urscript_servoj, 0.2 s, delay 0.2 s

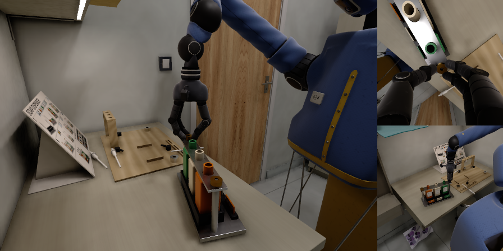R joints 132 20 -121 118 -59 27 -148, 638 -23 166, 1 1 -100, 89 -46 1, 14, tips 0 -18 176, 15 20 177, -15 16 177. Torso joints 558. Base. Camera 752 592 401, -17 -93 -31, -98 18 0
servoj([2.3117, 0.3557, -2.1116, 2.0667, -1.0234, 0.4744, -2.5812])
rq_move(232)
set_thumb([0.000, -0.018, 0.176])
set_index([0.015, 0.020, 0.177])
set_middle([-0.015, 0.016, 0.177])
set_torso([0.558])
set_base([0.000, 0.000, 0.0000])

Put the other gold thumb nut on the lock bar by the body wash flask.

servoj([2.2689, 0.3657, -2.0553, 2.0537, -1.0925, 0.4635, -1.8051])
rq_move(255)
set_thumb([0.000, -0.010, 0.173])
set_index([0.015, 0.013, 0.175])
set_middle([-0.015, 0.010, 0.175])
set_base([0.000, 0.000, -0.0002])
